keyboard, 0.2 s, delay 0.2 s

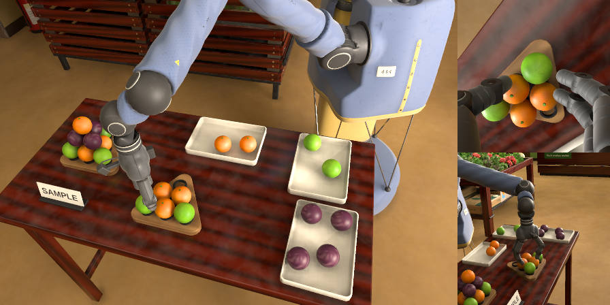R -261 736 546, 0 100 -1, -42 1 91, 61, tips 0 -43 177, 15 41 178, -15 41 178. Base. Camera 833, -4 73 68, 100 6 0

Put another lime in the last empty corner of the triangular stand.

> d46 r1 w11 z7
